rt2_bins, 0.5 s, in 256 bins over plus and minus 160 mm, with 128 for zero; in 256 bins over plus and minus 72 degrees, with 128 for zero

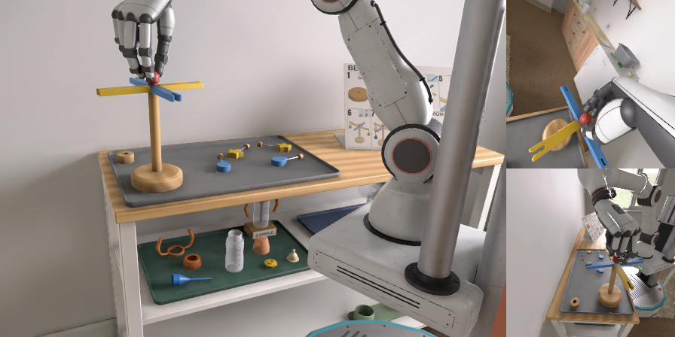R 611 267 285, 2 1 -100, -36 93 0, 26, tips 21 44 177, 34 91 179, 9 90 177, -14 57 94, -30 55 85. Camera -208 819 431, 62 -69 -36, -73 -68 4

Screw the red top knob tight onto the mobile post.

0 130 128 131 129 127 131 242 129 136 126 128 124 127 128 125 127 128 128 125 129 128 125
